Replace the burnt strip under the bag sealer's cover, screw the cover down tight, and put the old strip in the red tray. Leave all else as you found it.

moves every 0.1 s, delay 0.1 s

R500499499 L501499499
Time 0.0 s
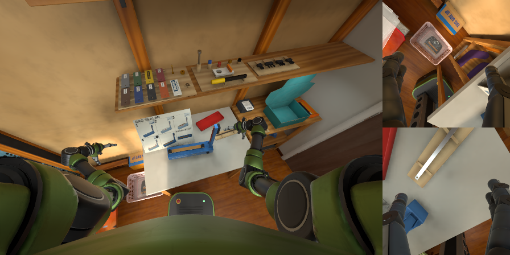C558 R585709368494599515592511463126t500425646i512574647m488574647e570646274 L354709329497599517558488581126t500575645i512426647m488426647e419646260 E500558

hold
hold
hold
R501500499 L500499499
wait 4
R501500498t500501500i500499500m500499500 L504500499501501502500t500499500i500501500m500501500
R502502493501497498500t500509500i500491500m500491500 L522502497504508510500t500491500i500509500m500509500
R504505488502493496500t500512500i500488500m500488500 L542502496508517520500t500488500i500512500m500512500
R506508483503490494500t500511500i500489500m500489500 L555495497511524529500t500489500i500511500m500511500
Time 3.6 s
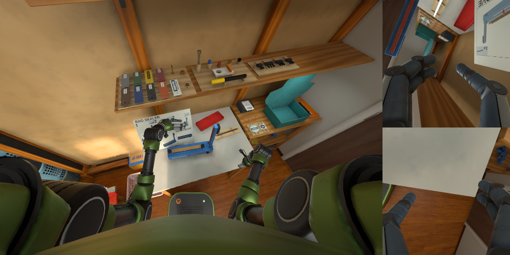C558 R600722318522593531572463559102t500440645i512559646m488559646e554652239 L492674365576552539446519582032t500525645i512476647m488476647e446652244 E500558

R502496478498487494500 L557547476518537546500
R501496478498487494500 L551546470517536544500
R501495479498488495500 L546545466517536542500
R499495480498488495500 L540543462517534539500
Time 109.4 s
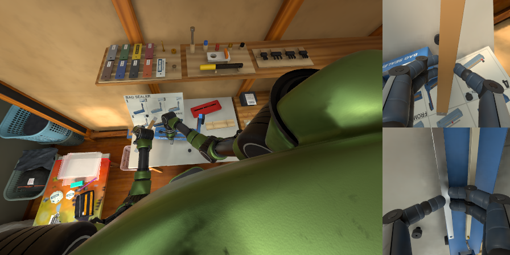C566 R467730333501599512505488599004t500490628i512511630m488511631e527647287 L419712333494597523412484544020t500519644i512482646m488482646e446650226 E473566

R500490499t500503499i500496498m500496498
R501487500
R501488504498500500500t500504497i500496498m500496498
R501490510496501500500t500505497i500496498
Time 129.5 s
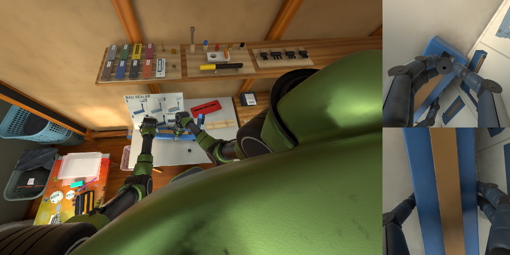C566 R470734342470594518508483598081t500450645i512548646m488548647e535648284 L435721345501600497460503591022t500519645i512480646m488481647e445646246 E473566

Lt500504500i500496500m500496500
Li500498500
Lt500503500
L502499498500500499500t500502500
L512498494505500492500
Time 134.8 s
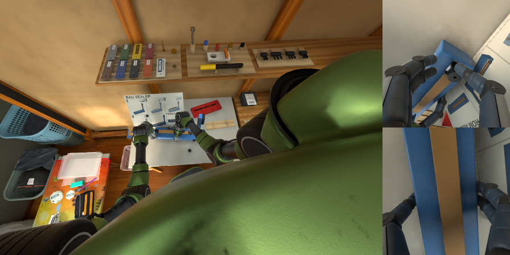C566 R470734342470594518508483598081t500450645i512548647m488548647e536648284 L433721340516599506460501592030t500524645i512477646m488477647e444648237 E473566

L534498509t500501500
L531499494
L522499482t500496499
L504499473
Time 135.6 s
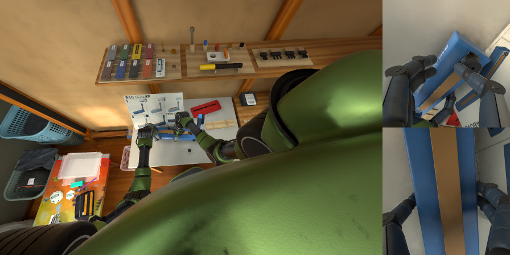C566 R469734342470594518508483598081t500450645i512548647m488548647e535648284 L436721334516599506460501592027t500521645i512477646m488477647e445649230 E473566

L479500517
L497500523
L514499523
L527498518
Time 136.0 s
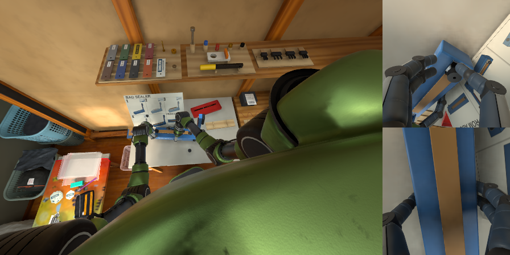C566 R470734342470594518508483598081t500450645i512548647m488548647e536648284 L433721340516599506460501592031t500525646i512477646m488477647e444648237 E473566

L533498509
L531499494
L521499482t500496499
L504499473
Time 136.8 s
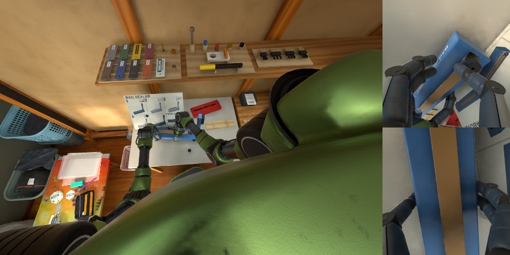C566 R469734342470594518508483598081t500450645i512548647m488548647e535648284 L436721334516599506460501592027t500521645i512477646m488477647e445649230 E473566

L479501518500500501500t500503501
L497501527496500509500
L511501531493500516500
L514499525494500516500
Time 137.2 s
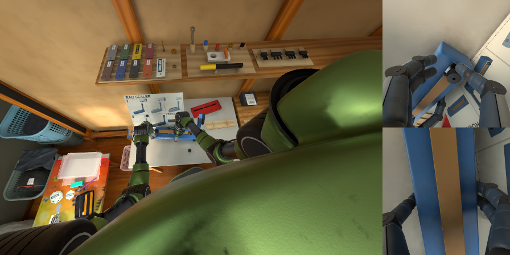C566 R470734342470594518508483598081t500450645i512548647m488548647e536648284 L432722341509600502460501592030t500524646i512477646m488477647e445648240 E473566

hold
hold
hold
L500499499500500500500
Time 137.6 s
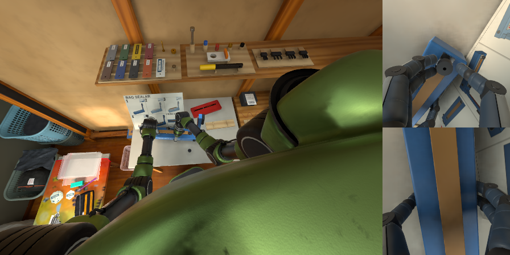C566 R470734342470594518508483598081t500450645i512548647m488548647e535648284 L434722344500600500460500592030t500524646i512477646m488477647e446647244 E473566

hold
L508499498502500495500
L520498495506500487500
L526497489508500484500
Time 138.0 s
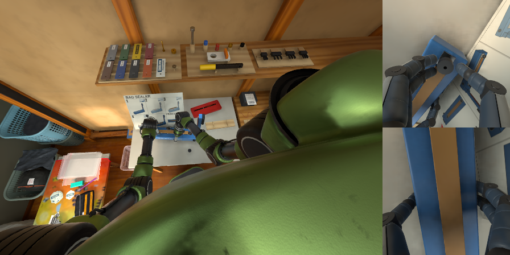C566 R470734342470594518508484598081t500450645i512548647m488548647e535648283 L437722344505600502460500592030t500524646i512477646m488477647e446647242 E473566

L524496481506500488500
L511497475
L496499471501500497500
L481501476
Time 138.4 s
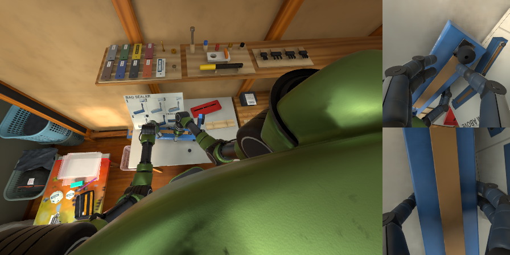C566 R470734342470594518508483598081t500450645i512548647m488548647e535648284 L442721338516598507460500592030t500524646i512477646m488477647e446649233 E473566

L469502484
L466502498
L472501511t500505501
L487501521t500505501
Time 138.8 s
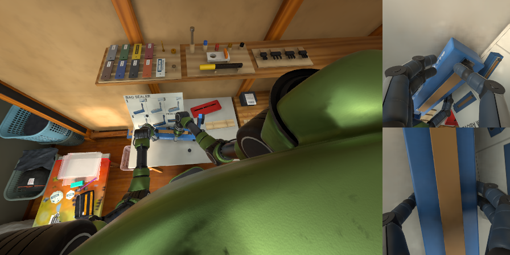C566 R470734343470594518508483598081t500450645i512548647m488548647e535648284 L433721336517598507460500592029t500523645i512477646m488477647e445649232 E473566

L505500525t500502500
L521499521
L531498514t500499500
L533497502
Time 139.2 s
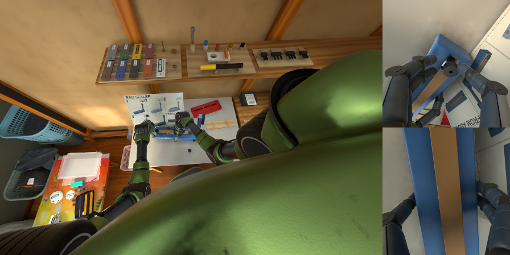C566 R470734342470594518508483598081t500450645i512548647m488548647e536648283 L436721343516598507460500592033t500527646i512477646m488477647e445648238 E473566

L527498488
L512499478t500497499
L496500472t500499500
L481501475
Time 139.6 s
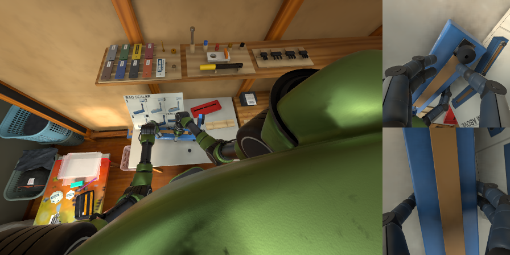C566 R470734342470594518508483598081t500450645i512548647m488548647e535648284 L442721338516598507460500592030t500524645i512477646m488477647e446649233 E473566

L469501484
L466502497t500503500
L472501512t500505501
L487501521t500505501
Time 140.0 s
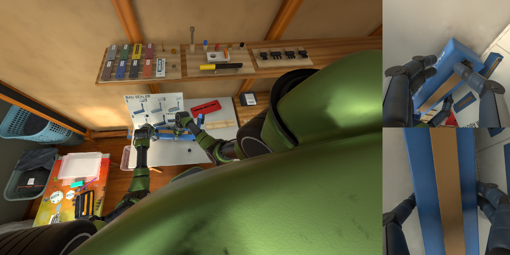C566 R470734343470594518508483598081t500450645i512548647m488548647e535648284 L433721336516598507460500592029t500524645i512477646m488477647e445649232 E473566

L505499525t500501500
L518499520
L525498511
L525498500t500498500
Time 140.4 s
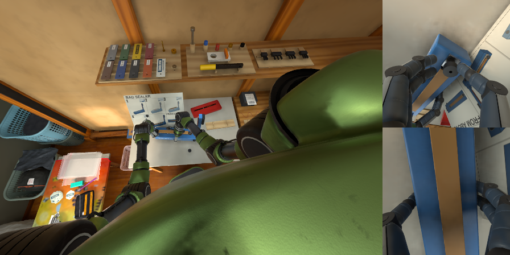C566 R470734342470594518508483598081t500450645i512548647m488548647e536648283 L436721342516598507460500592033t500527646i512477646m488477647e445648238 E473566

L523498491
L517499493t500495499
L509500506t500494499
L490500514t500493499
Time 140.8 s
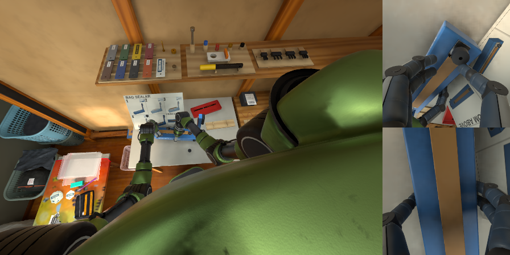C566 R470734342470594518508483598081t500450645i512548647m488548647e535648284 L441721343516598507460500592030t500524645i512477646m488477647e445648237 E473566

L465500514t500497499
L461501500t500501500
L480500482
L507500478
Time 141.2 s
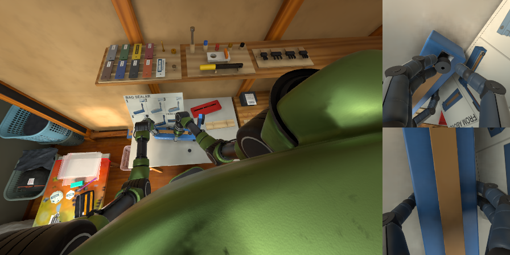C566 R470734342470594518508484598081t500450645i512548647m488548647e536648283 L432722342517598507460501592030t500524645i512477646m488476647e444648240 E473566

L523499490
L528498500
L528499498t500494499
L520499499t500490498
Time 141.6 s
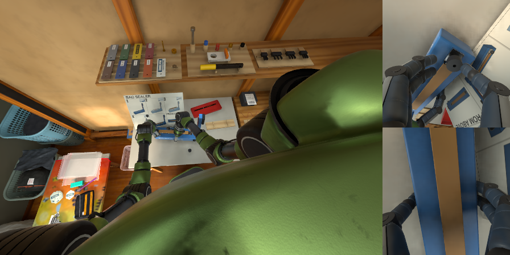C566 R470734342470594518508484598081t500450645i512548647m488548647e536648283 L439721341516598507460500592038t500531647i512477646m488477647e446648237 E473566

L510500508t500489498
L490501515t500490498
L465501514t500496499
L461501500t500502500
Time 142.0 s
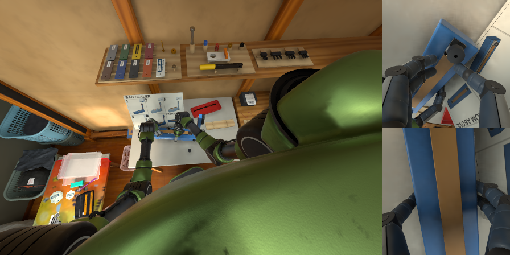C566 R470734342470594518508483598081t500450645i512548647m488548647e535648284 L437721345516598507460500592027t500521645i512477646m488477647e444647241 E473566

L481500482t500503501
L507499478t500503501
L524498490
L528498500
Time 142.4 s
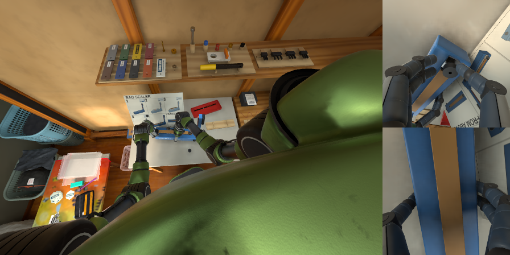C566 R470734342470594518508483598081t500450645i512548647m488548647e536648284 L435721341516598507460500592036t500530647i512477646m488477647e445648237 E473566

L528499498
L522499499t500490498
L511500508t500489498
L491501515t500489498
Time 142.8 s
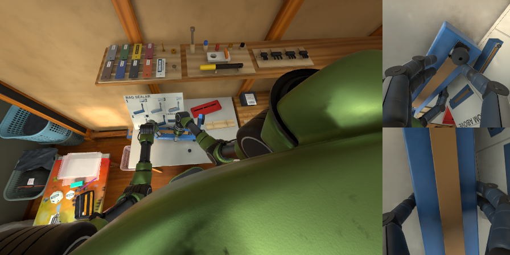C566 R470734342470594518508483598081t500450645i512548647m488548647e535648283 L441721341516598507460500592031t500525646i512477646m488477647e445648237 E473566

L465501515t500496499
L461501501t500501500
L480500482t500503501
L507499478t500503501
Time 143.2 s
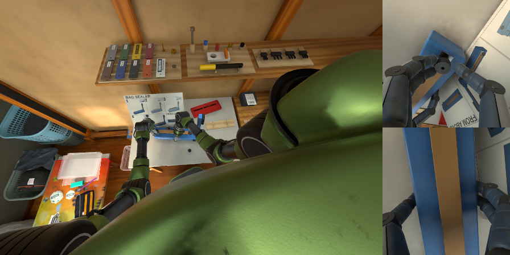C566 R470734342470594518508484598081t500450645i512548647m488548647e536648283 L432722343517598507460500592029t500522645i512477646m488476647e444648240 E473566

L524498490
L528498500
L528499498
L521500499t500490498
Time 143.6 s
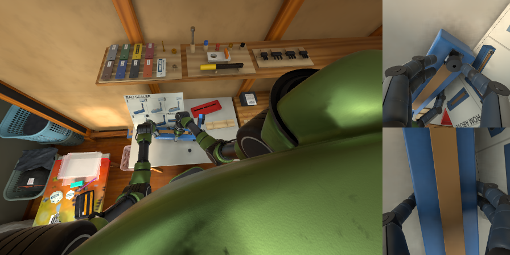C566 R470734342470594518508484598081t500450645i512548647m488548647e536648283 L439721341516598507460500592038t500532647i512477646m488477647e446648237 E473566

L511500508t500489497
L501500514498495501500t500489497
L495499514496485502500t500496499
L491500507494476503500t500502501
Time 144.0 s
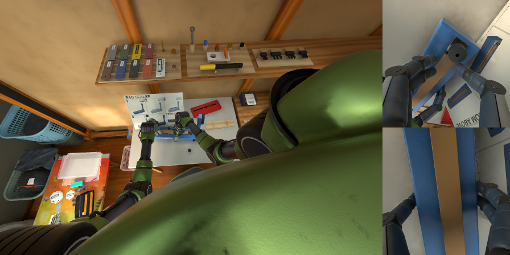C566 R470734342470594518508483598081t500450645i512548647m488548647e535648284 L441721345515599506455502589027t500520644i512477646m488477647e446647241 E473566

L490500502494471503500
L490499499493469503500t500503501
L490499498493469504500
L490499499492469504500t500501500
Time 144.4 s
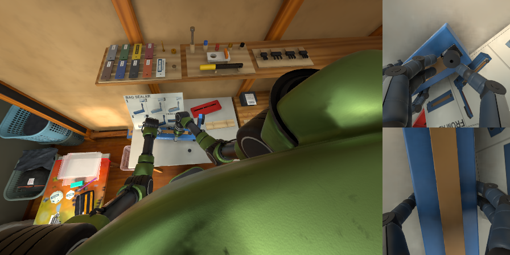C566 R470734342470594518508483598081t500450645i512548647m488548647e535648284 L437721345510599502427506568031t500524646i512477646m488477647e446646247 E473566

L489500498492469504500
L491499499494474503500
L495499499496484502500
hold
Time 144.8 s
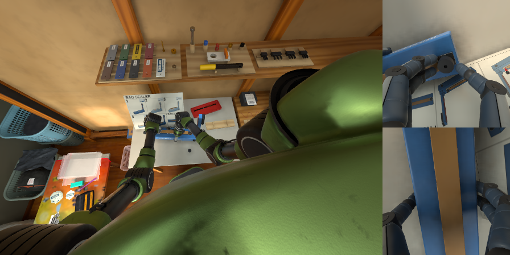C566 R470734342470594518508483598081t500450645i512548647m488548647e535648284 L434722344507600498410507543030t500524645i512477646m488477647e447643254 E473566

hold
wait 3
Lt500496500i500504500m500504500
Lt500495500m500505500
Lt500495500i500504500m500505500
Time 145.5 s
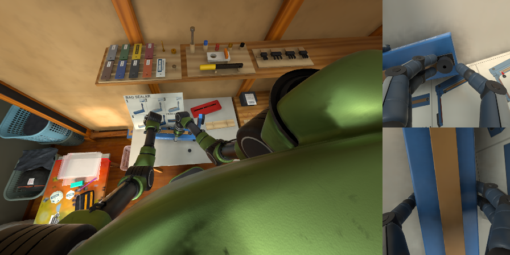C566 R470734342470594518508483598081t500450645i512548647m488548647e535648284 L434722345507600497409507541027t500523645i512479646m488478647e447643255 E473566

Lt500495500i500504500m500505500
Lt500495500i500505500m500505500
Lt500498500i500499500m500500499
Lt500489495i500509497m500509496
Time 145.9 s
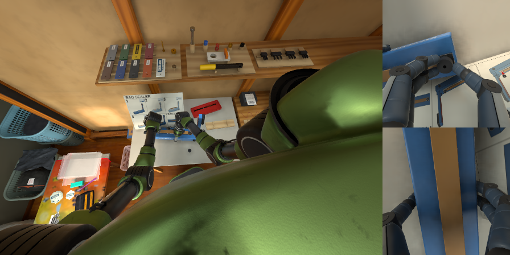C566 R470734342470594518508483598081t500450645i512548647m488548647e535648284 L434721345507600497409507541020t500518646i512481647m488481647e447643255 E473566

Lt500477488i500518492m500519492
Lt500469482i500526488m500526488
L500499499t500471483
L500499499500501501500
L500499499500507501500t500472484
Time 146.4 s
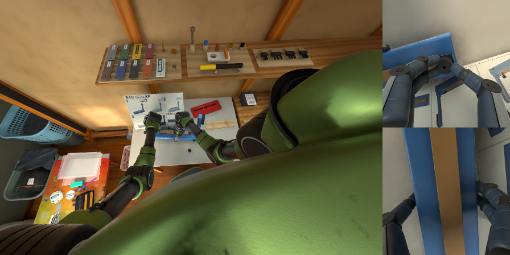C566 R470734342470594518508483598081t500450645i512548647m488548647e535648283 L434722344507600497409507541015t500515644i512483646m488484646e447643255 E473566

L500499499500514501500
L500499499501519500500
L500499499501522500500
L500499499501523500500
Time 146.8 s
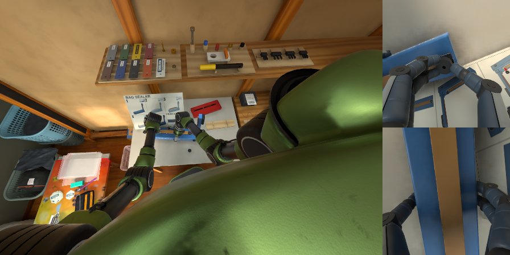C566 R470734342470594518508483598081t500450645i512548647m488548647e535648283 L434722345506600496416507554015t500515644i512483646m488484646e446644253 E473566

L500499499500523500500
L500499499500523500500
L500499499500523500500
L500499499501523500500
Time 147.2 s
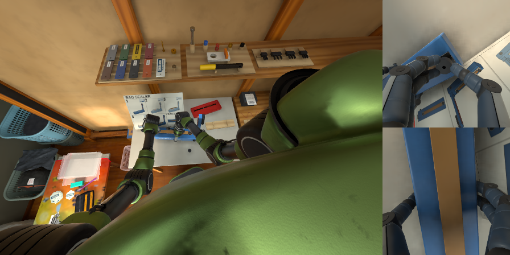C566 R470734342470594518508483598081t500450645i512548647m488548647e535648283 L434722345505600494433507574015t500515644i512483646m488484646e446645250 E473566

L500499499501522500500
L500499498501518500500
L500499498500513500500
L500499499500510501500
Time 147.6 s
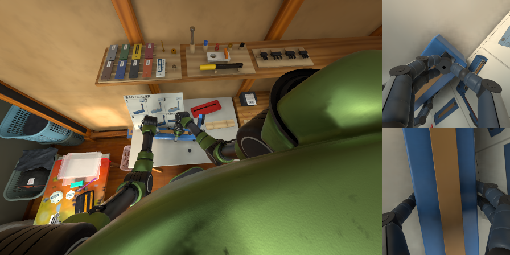C566 R470734342470594518508483598081t500450645i512548647m488548647e535648284 L434722345503600494451507587015t500515644i512483646m488484646e445645248 E473566

L500499498500509501500
L500499498500509500500
L500499498501508500500
L500499498500508500500
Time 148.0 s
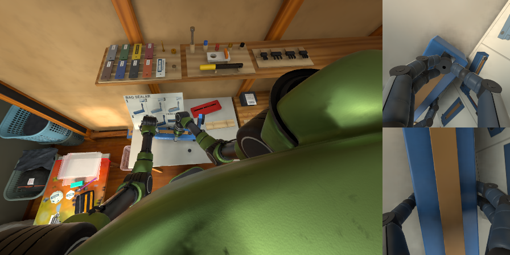C566 R470734342470594518508483598081t500450645i512548647m488548647e535648283 L434722345502600493460507591015t500515644i512483646m488484646e445645248 E473566

L500499498500508500500
L499499499500509500500
L499499499500509500500
L500499498500509500500
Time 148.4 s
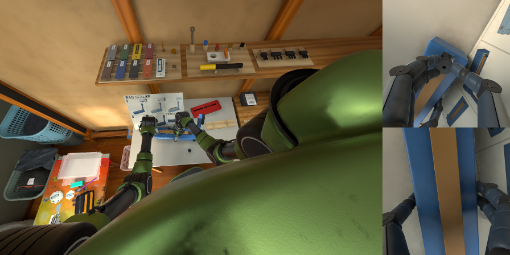C566 R470734342470594518508483598081t500450645i512548647m488548647e535648283 L435722345502600493468507594015t500515644i512483646m488484646e445646248 E473566

L500499498501508500500
L500499499500500500500
hold
hold
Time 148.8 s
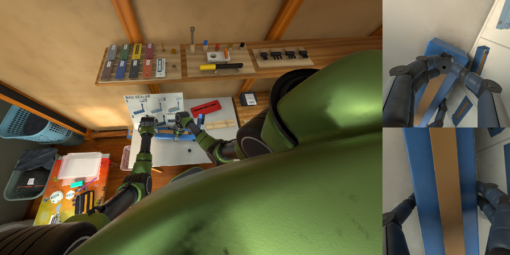C566 R470734342470594518508483598081t500450645i512548647m488548647e535648283 L435722345502600493472507596015t500515644i512483646m488484646e445646248 E473566

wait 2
Rt500515499m500489500 Lt500474486m500523490
Rt500507500i500495500m500495500 Lt500487495i500512496m500512496
Rt500499500i500501500m500501500 Lt500501500i500500501m500500501
Rt500499500i500502500m500502500 Lt500501500i500498500m500499500
Rt500498500i500503500m500503500 Lt500502500i500497500m500497500
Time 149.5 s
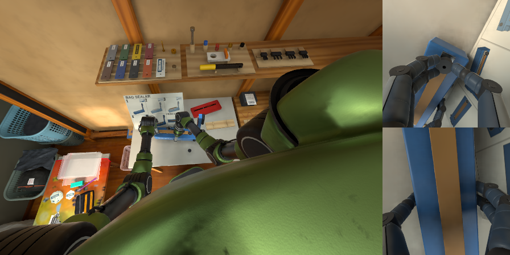C566 R470734342470594518508483598084t500448645i512550647m488549647e535648284 L435722345502600493471507595019t500518644i512481647m488482647e445646248 E473566

Rt500497500i500504500m500504500 Lt500503499i500497499m500497499
Rt500492500i500508500m500509500 Li500497500m500496500
Rt500491500i500508500
Rt500495500m500506500 Lt500501500i500499500m500498500
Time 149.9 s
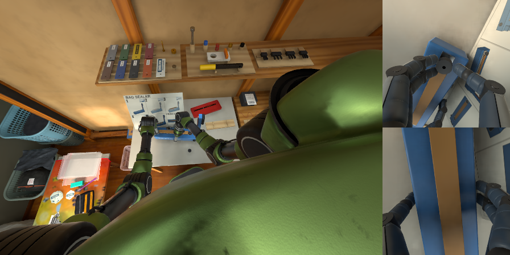C566 R470734342470594518508483598100t500440645i512557647m488557647e535648283 L435722345502600493471507595025t500520644i512478646m488478646e445646248 E473566

Lt500502501i500499500
Lt500503501i500499500m500499500
R502493497 Lt500503501m500499500
R505484496 Lt500503501i500499500
R506473495
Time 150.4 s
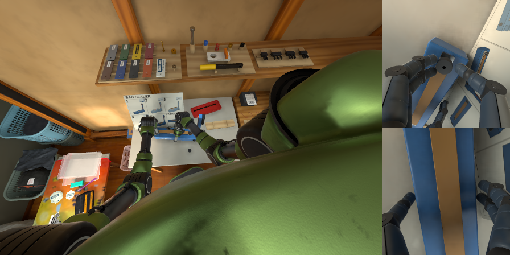C566 R470732342470594518508483598102t500440645i512559647m488558647e536649282 L435722345502600493471507595029t500523645i512477646m488477646e445646248 E473566

R506463496
R505459504503502498500
R506460515508505494500
R508460529515509490500 L500493499
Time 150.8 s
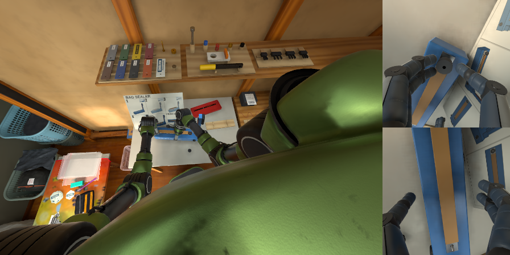C566 R472720343472594522509480597102t500440645i512559647m488558647e539649279 L435722345502600493471507595031t500524645i512477646m488477646e445646248 E473566

R511457540520512487500 L500483499
R515454546523515487500 L508478494505502500500
R518453549524517488500 L520480485513504500500
R525455549522520494500 L536485473522507500500
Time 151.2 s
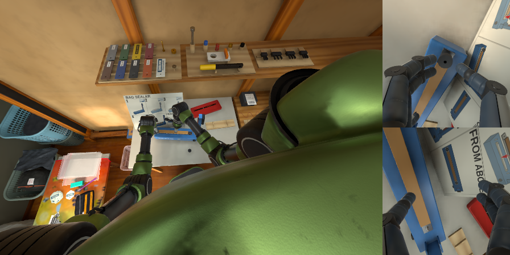C566 R477706358491588547519456588102t500440645i512559647m488558647e539649278 L437716343502600498473502596031t500524645i512477646m488477646e446647242 E473566

R533458547517522501500 L550487463530509500500
R545465543511524509500 L560490457532511499500
R555473539504524517500 L565494456528511497500
R564484531501517519500 L567502459517510493500
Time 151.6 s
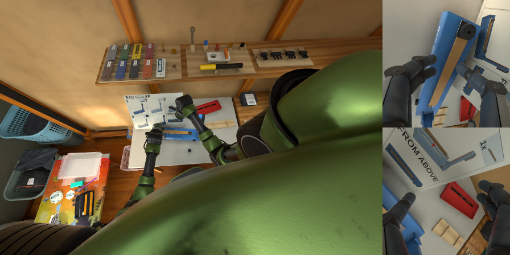C566 R491693374500580560544446572102t500440645i512559647m488558647e541649279 L455713333503595530483470594031t500525645i512477646m488477646e446650215 E473566

R569493524501507516500 L567512463502508490500
R572502515504495508500 L566521466490508492500
R572509507508485501500 L566527468483508498500
R572513498511480493500 L564531469480509505500
